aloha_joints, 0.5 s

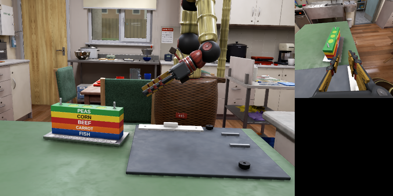R joints -14 6 57 83 115 -64 142, 565 -97 180, 13 -81 -57, -99 -15 -1, 32. Torso joints 257. Base. Camera 1574 144 363, -95 -23 -20, -24 97 3
[-0.249, 0.100, 0.987, 1.449, 2.006, -1.125, 2.482, 0.24, 0.257, 0.000, 0.000, 0.000]

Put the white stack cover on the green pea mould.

[-0.472, 0.080, 1.053, 1.521, 2.101, -1.120, 2.626, 0.24, 0.257, 0.000, 0.000, 0.000]
